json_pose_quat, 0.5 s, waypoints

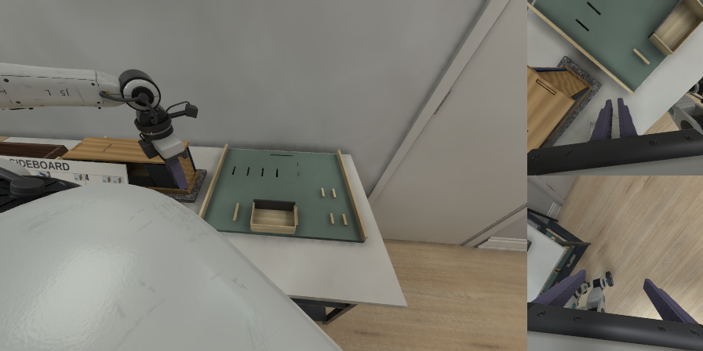R 330 -380 1121, 0 0 -100, -42 -91 0, 128. L 241 480 962, 0 0 -100, -5 -100 0, 13. Base. Head 43 45. Camera 129 55 1361, 52 48 -71, 68 -73 0
{"right": {"position": [0.330, -0.380, 1.121], "rotation": [0.000, 0.976, -0.217, 0.000], "gripper": 0.128}, "left": {"position": [0.241, 0.480, 0.962], "rotation": [0.002, -1.000, 0.026, -0.001], "gripper": 0.013}, "base": [0.000, 0.000, 0.000], "head": [0.751, 0.784]}

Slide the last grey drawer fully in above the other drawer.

{"left": {"position": [0.373, 0.343, 0.927], "rotation": [-0.001, -0.947, 0.321, -0.004], "gripper": 0.019}, "head": [0.749, 0.784]}
